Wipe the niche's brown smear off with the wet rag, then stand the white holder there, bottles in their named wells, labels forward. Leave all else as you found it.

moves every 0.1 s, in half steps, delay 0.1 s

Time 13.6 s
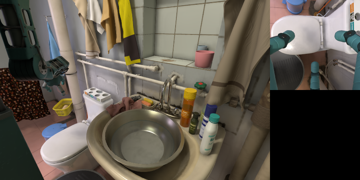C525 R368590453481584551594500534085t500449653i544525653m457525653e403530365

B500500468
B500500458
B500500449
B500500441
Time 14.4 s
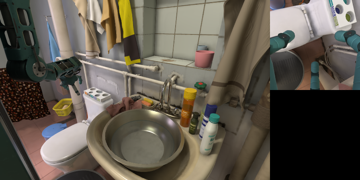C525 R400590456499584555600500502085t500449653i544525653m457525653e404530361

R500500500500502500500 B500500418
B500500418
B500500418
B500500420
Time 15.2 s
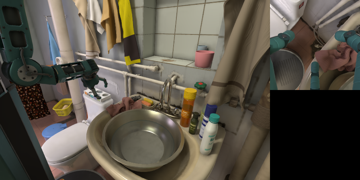C525 R440590443522584550591500459085t500449653i544525653m457525653e404530356

B500500451
R498500501 B500500460
B500500470
B500500480
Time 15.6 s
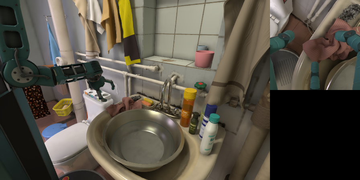C525 R452590435529584546584500446085t500449653i544525653m457525653e403530354

B500500491
R498500501500498500500 B508500494
B522500489
B537499480
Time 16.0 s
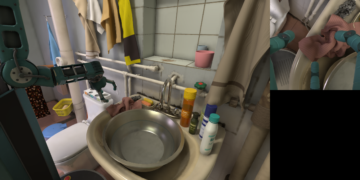C525 R456590434531583546583500445085t500449653i544525653m457525653e407530354

B544499475
R513504499 B541499477
B529500484
R493498500
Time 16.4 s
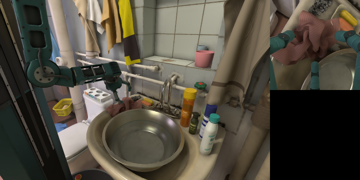C525 R479591431532584544580501440085t500449653i544525653m457525653e420530354

hold
hold
hold
hold
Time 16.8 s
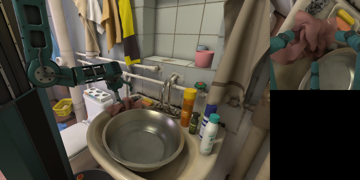C525 R477590431533584544579500439085t500449653i544525653m457525653e423530354

hold
hold
hold
hold
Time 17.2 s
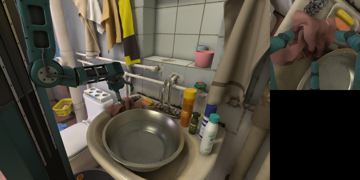C525 R479590431533584544579501439085t500449653i544525653m457525653e423530354

R497518506t500504500i497498500m503498500
R503542514500498500500t500505500i496497500m504497500
R509554520t500505500
R507556521t500505500i495497500m505497500
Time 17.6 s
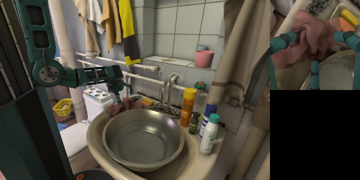C525 R479596432533584544580500440078t500453653i541524653m459524653e425530355

R502556520500498500500t500505500i495497500m505497500
R499554519t500506500i495497500m505497500
R500548516t500506500i495497500m505497500
R501542513500498500500t500506500i495497500m505497500
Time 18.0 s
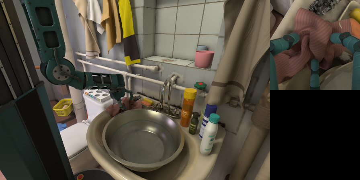C525 R479608437533584544580500441066t500459653i535520653m465520653e431530360

R502524508t500506500i495497500m505497500
Rt500506500i495497500m505497500
Rt500506500i495497500m505497500
Rt500506500i495497500m505497500
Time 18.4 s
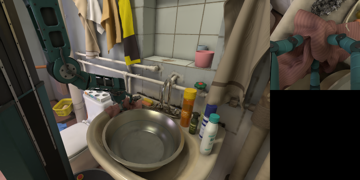C525 R480612438532584544581500441051t500467653i530517653m470517653e434530363

Rt500506500i495497500m505497500
Rt500506500i495497500m505497500
Rt500506500i495497500m505497500
Rt500506499i495497499m505497499
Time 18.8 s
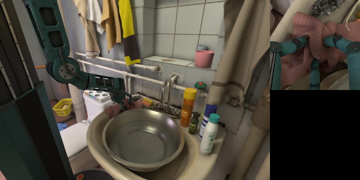C525 R480612438532584544581500441036t500475653i523513653m476514653e434530363

Rt500506499i495497499m501499499
Rt500506500i495497500
hold
Rt500505500i496498500
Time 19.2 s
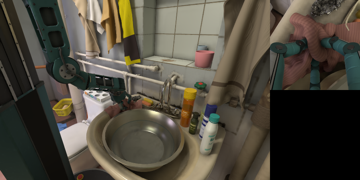C525 R480612438532584544581500441027t500482653i518511653m478513652e434530363

Rt500505500i495497500
Rt500505500i495497500
Rt500505500i495497500
Rt500506499i495497499
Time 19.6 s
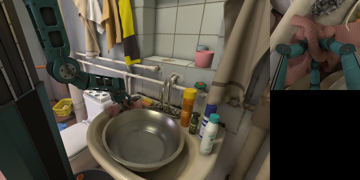C525 R480612438532584544581500441020t500487653i514508653m478513652e434530363

Rt500506499i494497499
Rt500505500i494497499
Rt500505500i494497499
Rt500506500i493496499
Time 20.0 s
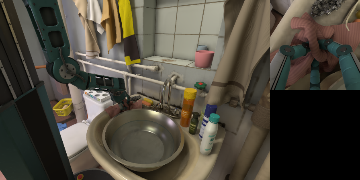C525 R480612438532584544581500441015t500492654i511506654m477513652e434530363

Rt500506497i491495496m505497499
Rt500517490i478487486m518490492
Rt500526483i468481474m529483483
Rt500529481i465480470m527484482
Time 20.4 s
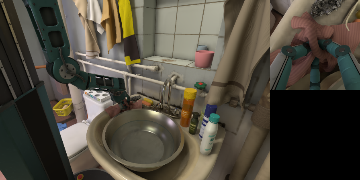C525 R480612438532584544581500441006t500492654i510506654m487507649e434530363

Rm519489486
R499484498t500529481
R495462496
R493438492499502498500
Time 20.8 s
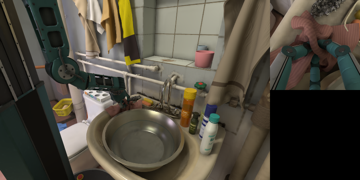C525 R479609438532584544581500441003t500493654i510506654m491505647e433530362

R492420491
R491408489499502498500
R491402489
R490400490497502499500
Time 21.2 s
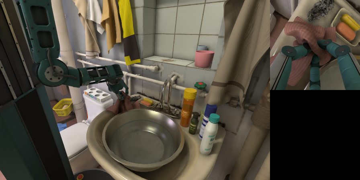C525 R478592436533584543580499440003t500493654i510506654m491505647e427530356

R491402489
R491406489
R492412491500502500500
R494428494499502498500
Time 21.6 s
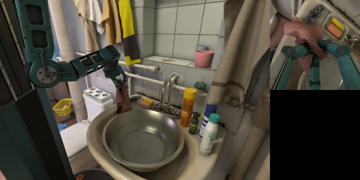C525 R476572433534584542580498440003t500493654i510506654m491505647e423529353

R495448496
R496470498
R499488498
hold
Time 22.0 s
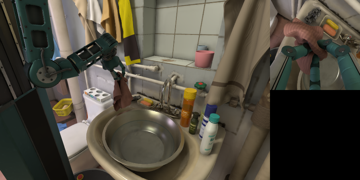C525 R475562432535584541579497439003t500493654i510506654m491505647e423529353

hold
hold
R510498481498506501500
R521494456496514500500
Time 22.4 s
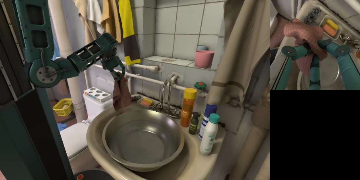C525 R475562432535584541579497439003t500493654i510506654m491505647e423529353

R533492433493522500500
R538492418491526501500
R542490409489528502500
R544490408489530502500
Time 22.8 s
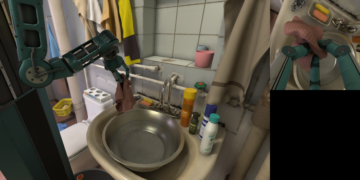C525 R483560414541587529566494425003t500493654i510506654m491505647e417529352

R546490407489530502500
R547492406488530500500
R547498406488530500500
R547510409491528501500
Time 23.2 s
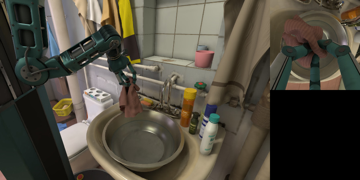C525 R492559396544588516551489415003t500493654i510506654m491505647e415529356

R543536418496520500500
R537562432499512498500
R527584455504504495500
R516598475509496495500
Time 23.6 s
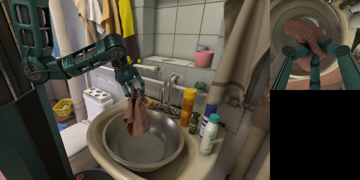C525 R501570379546588510540489409003t500493654i510506654m491505647e416529362

R507606489510490497500
R507606496510488497500
R507606496510488494500
R507606496510486494500
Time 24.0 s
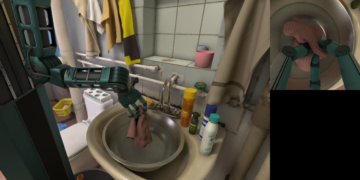C525 R502590378547586519546494412003t500493654i510506654m491505647e418529363

R507600496511488496500
R506590499510488497500
R503572498508490498500
R502550499504494500500
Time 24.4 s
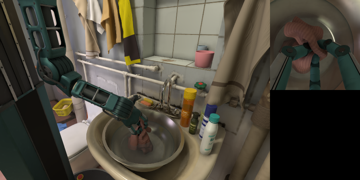C525 R504612378548582531555499416003t500493654i510506654m491505647e431530361

R500526500
R498510501500498500500
hold
hold
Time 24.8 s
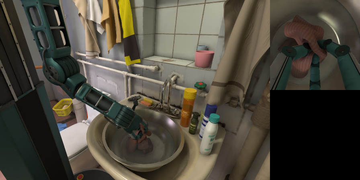C525 R504615378548582532556500417003t500493654i510506654m491505647e434530360

hold
hold
hold
hold
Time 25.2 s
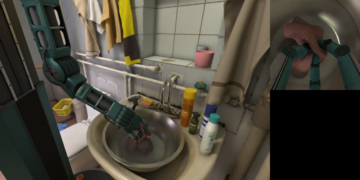C525 R504615378548582532556500417003t500493654i510506654m491505647e434530360

R499476503
R499448505502502499500
R495422507502502496500
R494408510503502494500
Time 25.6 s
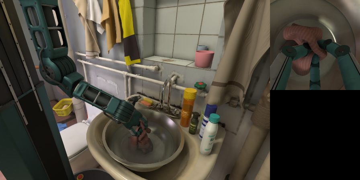C525 R504606379549581532555500417003t500493654i510506654m491505647e428530362

R494398513503502494500
R495394512504500495500
R497392515504500495500
R499394519504500495500
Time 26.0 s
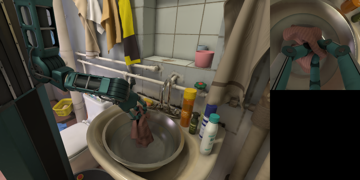C525 R502586381552579534555500416003t500493654i510506654m491505647e420530364

R503396526507500496500
R506398531507500496500i465480470
R511402540506500499500
R515402547506498499500
